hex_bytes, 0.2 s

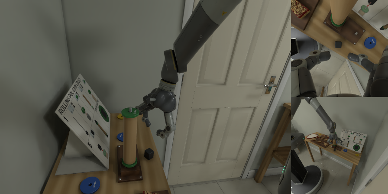R 50 384 547, -21 97 -8, -65 -8 76, 43, tips 0 -35 158, 30 123 158, 0 31 160, -30 122 160. Camera 526, 2 41 91, 100 -5 0

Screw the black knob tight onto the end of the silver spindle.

7617D99EB7D38A5831B60800800800800800800800800800800800800
